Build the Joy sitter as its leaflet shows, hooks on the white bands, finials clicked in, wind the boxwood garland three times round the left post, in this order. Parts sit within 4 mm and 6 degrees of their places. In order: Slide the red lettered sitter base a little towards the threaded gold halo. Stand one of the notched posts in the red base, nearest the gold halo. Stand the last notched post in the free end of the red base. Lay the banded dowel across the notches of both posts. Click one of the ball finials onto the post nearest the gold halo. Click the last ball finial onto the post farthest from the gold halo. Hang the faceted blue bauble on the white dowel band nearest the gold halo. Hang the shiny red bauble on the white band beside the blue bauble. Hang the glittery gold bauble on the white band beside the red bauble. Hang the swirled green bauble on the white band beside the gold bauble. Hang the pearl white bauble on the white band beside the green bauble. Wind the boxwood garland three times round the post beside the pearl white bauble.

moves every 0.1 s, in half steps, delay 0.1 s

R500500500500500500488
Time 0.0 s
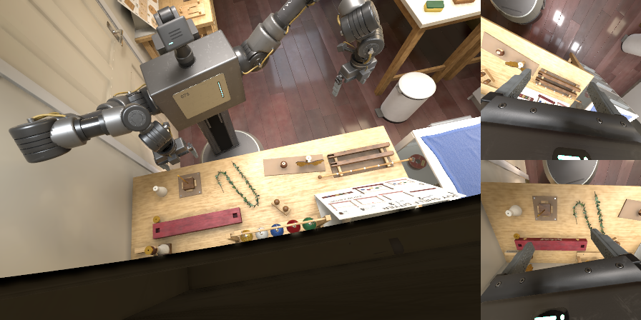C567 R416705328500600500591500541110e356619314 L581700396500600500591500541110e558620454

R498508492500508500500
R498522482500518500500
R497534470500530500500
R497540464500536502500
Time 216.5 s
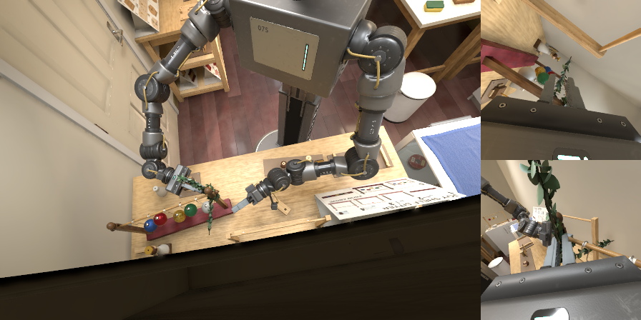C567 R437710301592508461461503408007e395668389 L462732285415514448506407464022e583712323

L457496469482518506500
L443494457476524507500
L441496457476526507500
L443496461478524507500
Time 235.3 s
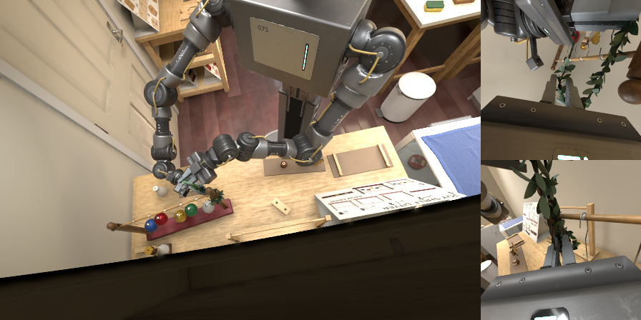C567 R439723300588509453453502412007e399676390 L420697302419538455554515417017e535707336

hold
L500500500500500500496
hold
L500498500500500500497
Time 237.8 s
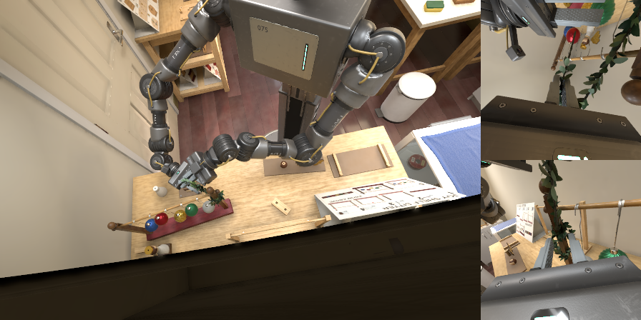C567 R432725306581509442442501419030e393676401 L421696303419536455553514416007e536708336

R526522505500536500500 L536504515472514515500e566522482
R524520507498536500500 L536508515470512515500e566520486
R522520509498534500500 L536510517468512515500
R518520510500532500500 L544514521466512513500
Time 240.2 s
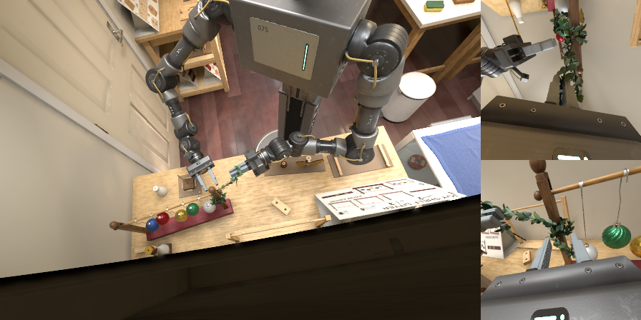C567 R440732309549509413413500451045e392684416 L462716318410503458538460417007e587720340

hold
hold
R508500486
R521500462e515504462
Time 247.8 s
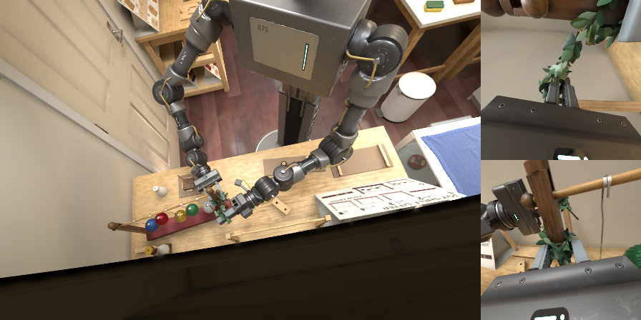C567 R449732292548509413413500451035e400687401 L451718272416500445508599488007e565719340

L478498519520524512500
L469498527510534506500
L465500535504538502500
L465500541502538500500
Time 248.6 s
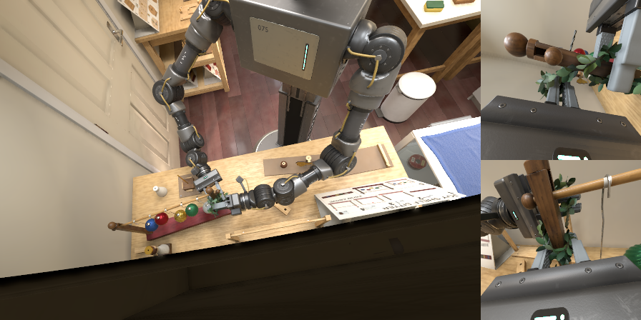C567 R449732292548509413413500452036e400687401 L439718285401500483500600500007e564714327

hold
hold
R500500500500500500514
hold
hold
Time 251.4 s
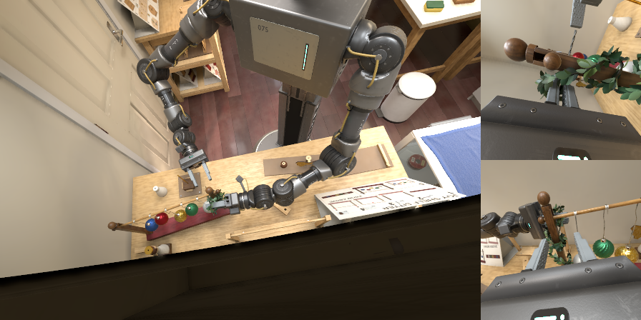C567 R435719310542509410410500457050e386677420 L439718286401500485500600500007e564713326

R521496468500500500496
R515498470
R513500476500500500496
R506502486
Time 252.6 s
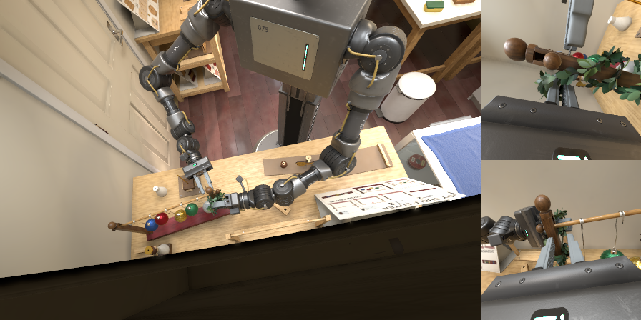C567 R440719301543509410410500457026e389678412 L439718286401500485500600500007e564713326

R500500500500500500496
hold
R500500500500500500496
hold
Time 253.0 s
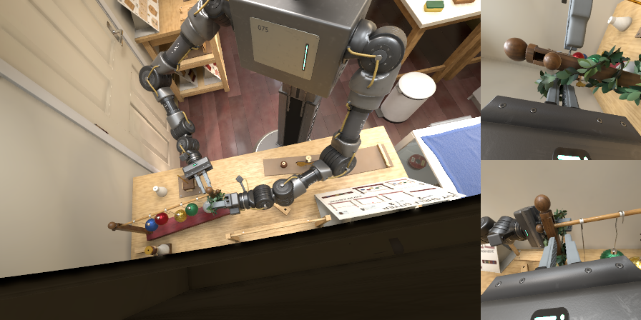C567 R440719301543509410410500457018e389678412 L439718286401500485500600500007e564713326

R502500500500500500496
hold
R500500500500500500497
hold
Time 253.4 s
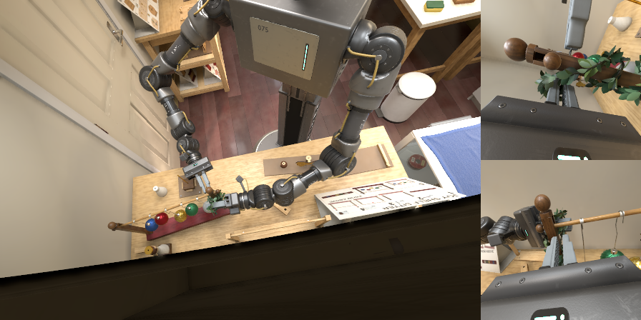C567 R440719301542509410410500457009e389678412 L439718286401500485500600500007e564713326

hold
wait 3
L500500500500500500523
hold
hold
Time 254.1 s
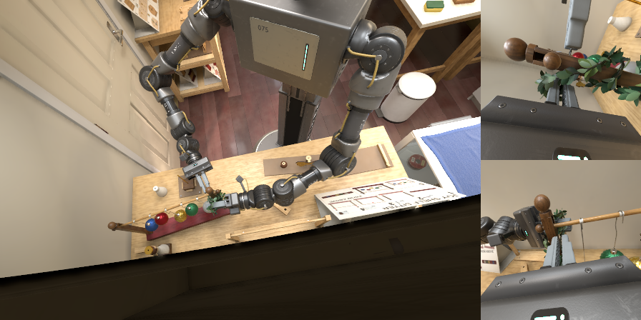C567 R440719301542509410410500457007e389678412 L439718286401500485500600500012e564713326

hold
hold
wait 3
L516500504
L544502513
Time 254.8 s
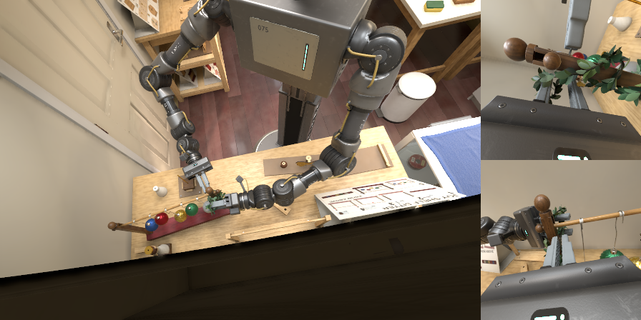C567 R440719301542509410410500457007e389678412 L439718286401500485500600500030e564713326

L572506520
R504498502 L587510524498498500500
L587510524490492498500
L579510524480486498500e581516542
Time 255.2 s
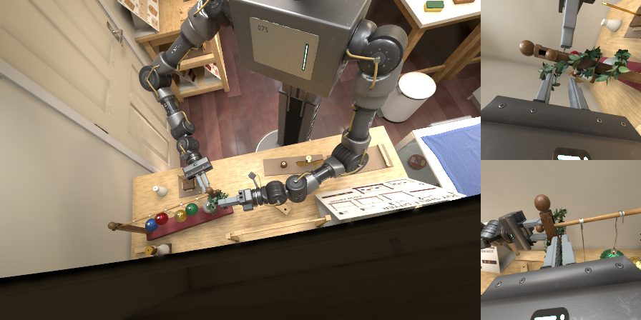C567 R440719301543509410410500457007e389678412 L454720290401500483501600499030e576716330

L566510520472482495500
L550510515468482493500
L534510509464486491500
L520512506462494489500
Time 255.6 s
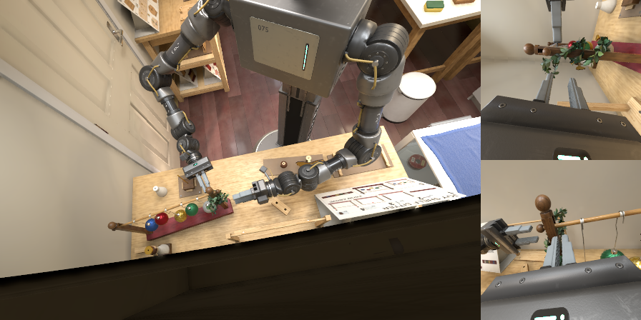C567 R440719301542509410410500457007e389678412 L466721293404500472506598480030e590719338

L508512504462498489500
L502512504464500489500
L500512508462500489500
L500510510462500489500
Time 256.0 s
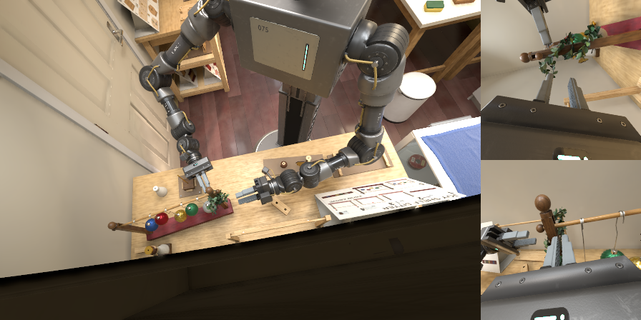C567 R440719301542509410410500457007e389678412 L468724294404500471513589456030e593719339

L500510510462500491500
L500510510462500491500
L500512508462498489500
L498512510462498489500
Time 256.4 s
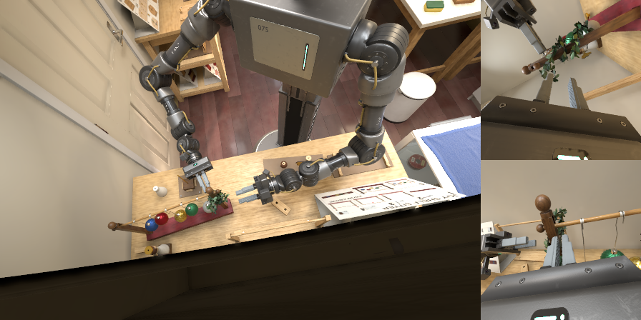C567 R440719301542509410410500457007e389678412 L468726296404498470519572434030e593719339

L498512510464500491500
L498510510464500491500
L498512510462500489500
L496512510462498489500
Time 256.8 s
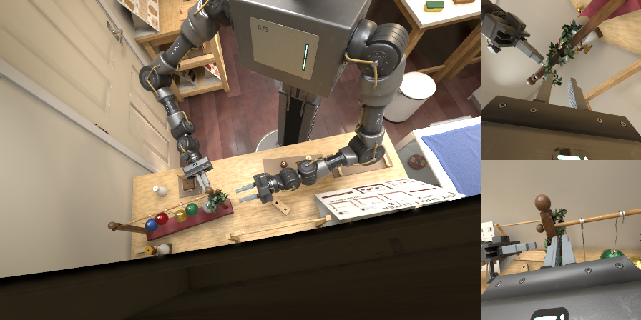C567 R440719301542509410410500457007e389678412 L467728298405497470524551418030e593719339

L492512508462498491500
L486512508462498491500
L480512506462498491500
L476512503462498491500
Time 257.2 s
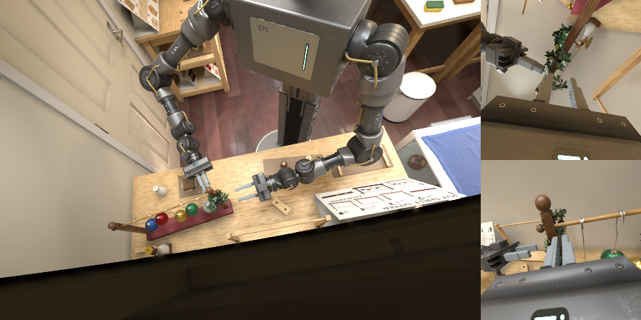C567 R440719301542509410410500457007e389678412 L465731300405495470528526407030e591719338

L476512501466498493500
L478512501470498493500
R500500500 L484508502478500495500
hold
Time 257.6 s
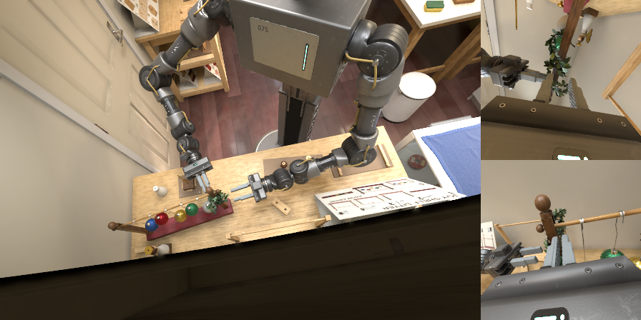C567 R440719301542509410410500457007e389678412 L460733300405493470530502405030e586719337

L498502502
L500500500
hold
L500500500500498500528
hold
L500500500500500500500
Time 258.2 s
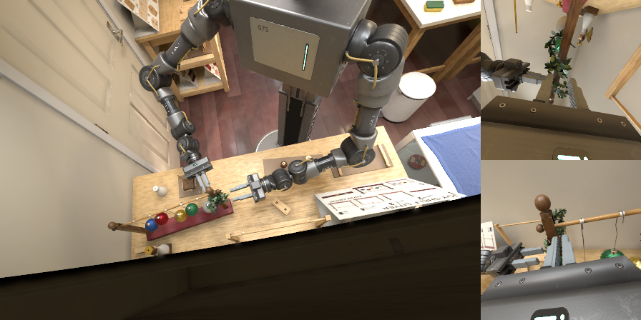C567 R440719301542509410410500457007e389678412 L460734300405493470530500404031e585719337

hold
L496500498
L474500491
L448500485
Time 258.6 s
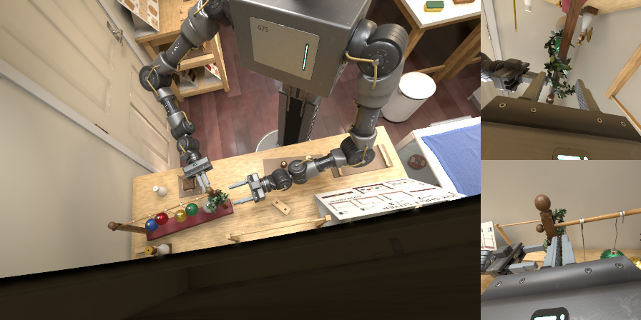C567 R440719301542509410410500457007e389678412 L460734300405493470530500404058e585719337

L436500480
L438502483
L446500483
L454498485
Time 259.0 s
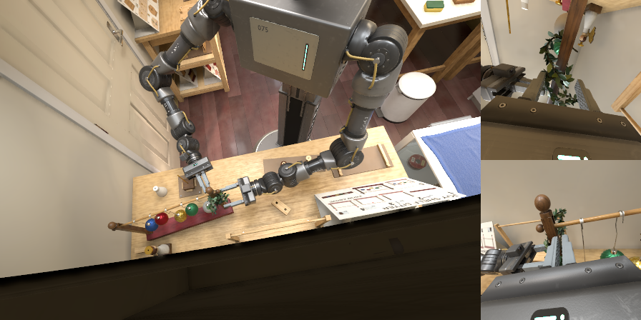C567 R440719301542509410410500457007e389678412 L448734297405493471530500404058e573718335

L472498491
L488500496
Le500498492
hold
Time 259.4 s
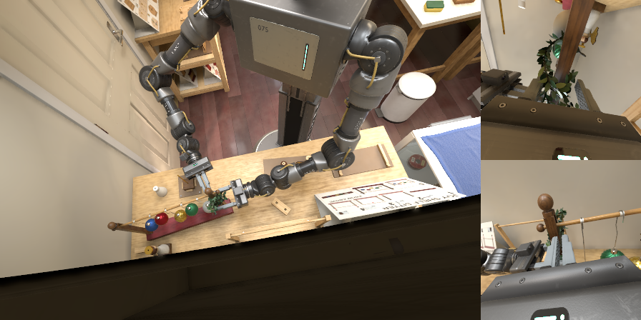C567 R440719301542509410410500457007e389678412 L442734295405493471530500404058e566717334

hold
hold
hold
hold
L500500500500500500497
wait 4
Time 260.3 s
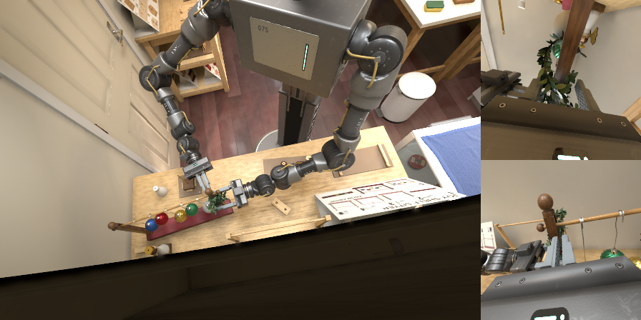C567 R440719301542509410410500457007e389678412 L442734295405493471530500404058e566717333

hold
hold
L500500500500500500497
hold
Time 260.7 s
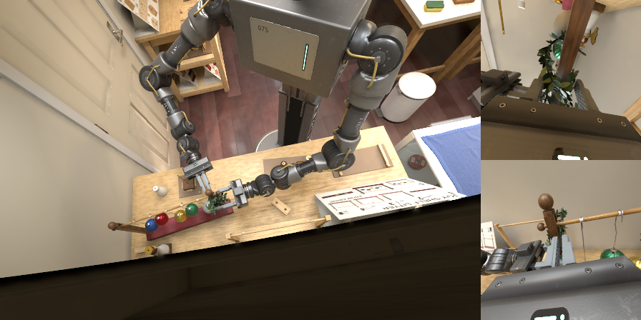C567 R440719301542509410410500457007e389678412 L442734295405493471530500404052e566717333

L500500500500500500497
hold
L502498500500500500497
hold
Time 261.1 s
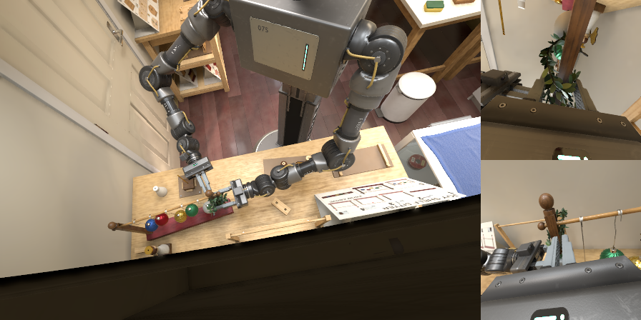C567 R440719301542509410410500457007e389678412 L442734295405493471530500404046e566717333

L502500500500500500497
hold
L500500500500500500497
hold
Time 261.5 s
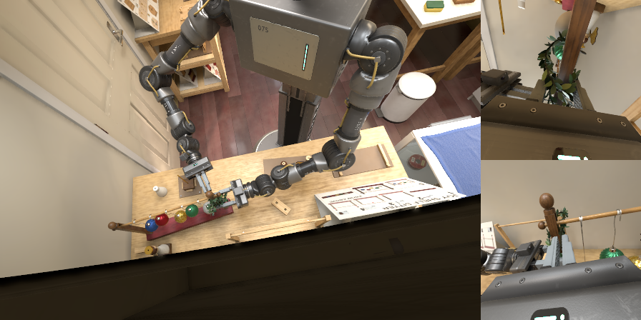C567 R440719301542509410410500457007e389678412 L442734295405493471529500404041e566717333

L500500500500500500497
hold
L500500500500500500497
hold
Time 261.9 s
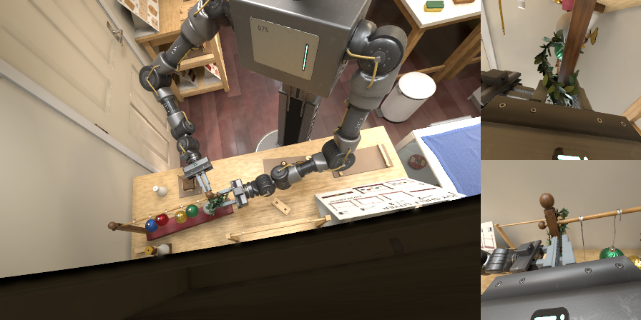C567 R440719301542509410410500457007e389678412 L442734295405493471530500404036e566717333

L500500502500500500497
hold
L500498502502500500497
hold
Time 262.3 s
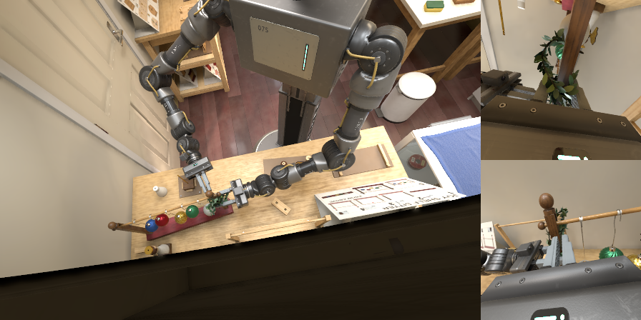C567 R440719301542509410410500457007e389678412 L442734295405493470530499405034e566717333

L500500500502500500497
hold
L500500500500500500497
hold
hold
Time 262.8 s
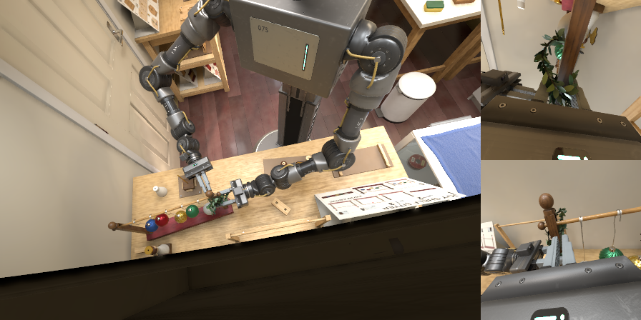C567 R440719301542509410410500457007e389678412 L442734295405493470530499405034e566717333

R494500512500502500500 L500498500502500500497
R481500534500504500500
R477500553500506500500
R480500564500510500500
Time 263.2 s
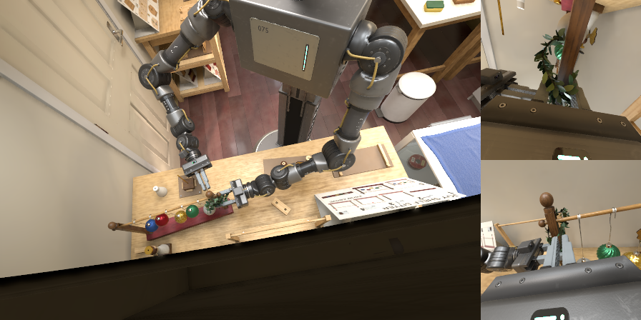C567 R437719305541509409409500459007e388678415 L442734295405494470530500405033e566717333

R492502564500514500500
R506504564500518500500
R523504555500520500500
R537504545504522502500e515528524
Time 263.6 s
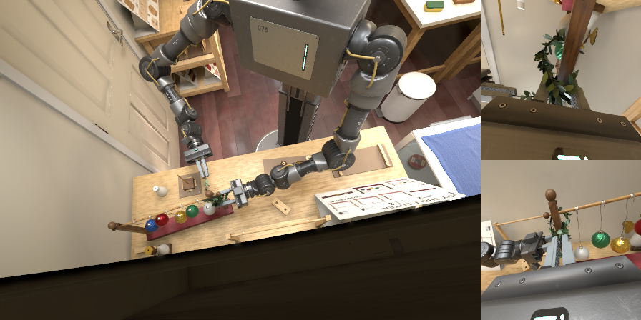C567 R437719318531509405405500469007e386678427 L442734295405494470530500405033e566717333

R549500529508522502500e522532505
R558496509510520502500e528538487
R562498493514520502500e537546471
R562498483516520502500e545550457
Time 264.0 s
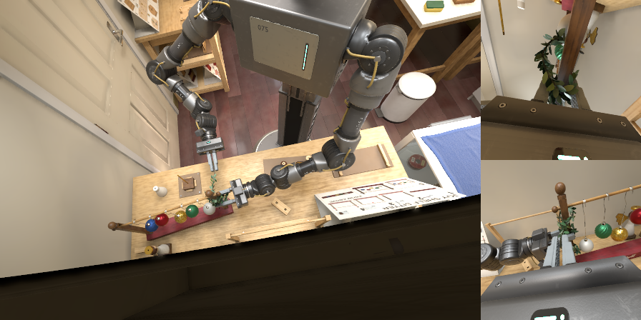C567 R447719323517515403401500483007e390685429 L442734295405493470530499405033e566717333

R559498473518520500500
R553500465518522500500
R547502459520524500500 L500500502
R543502455522524501500
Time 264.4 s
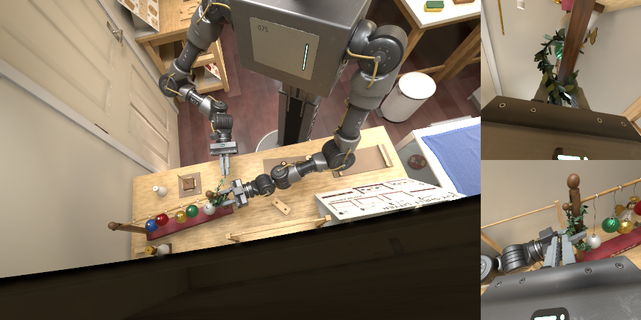C567 R458719317502527404400501498007e400695419 L442734295405493470530500405033e566717333

R535502449522522501500
R527502445522522499500
R519502444522522497500e564504415
R515500446520520496500e548484411
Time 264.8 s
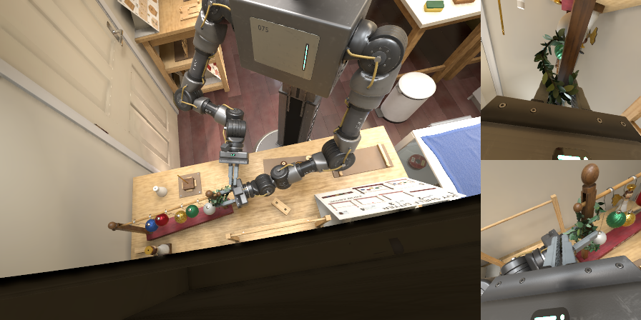C567 R465720306488542410401500514007e416703404 L442734295405493470530500405034e566717333

R511500458516514498500e530478431
L500500500
R500500496
hold
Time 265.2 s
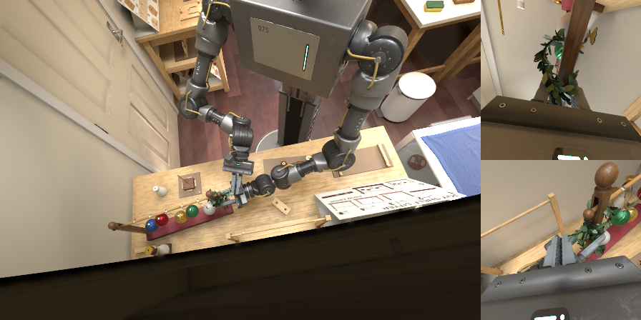C567 R467720299481550416402500522007e423701391 L442734295405493470530500405033e566717333

hold
hold
hold
R500500500500500500529
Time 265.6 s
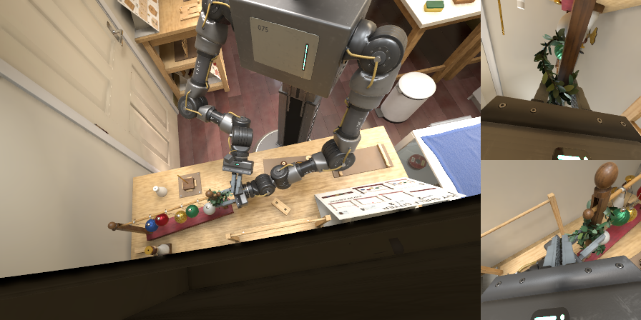C567 R466720299481550415402500522007e423701391 L442734295405493470530500405033e566717333

hold
hold
hold
hold
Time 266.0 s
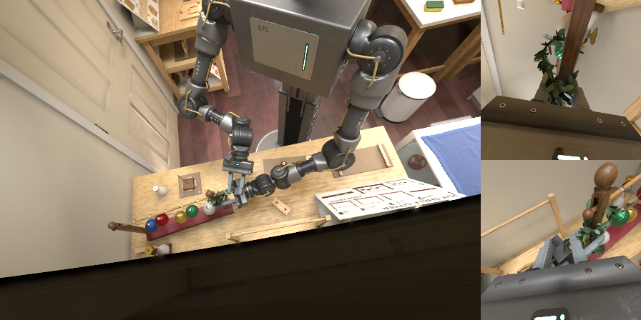C567 R466720299481550415402500522036e423701391 L442734295405493470530500405033e566717333

hold
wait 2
R504490516500496500500e484486496
R509472544500486500500e462474501
R497464558496478500500e435474534
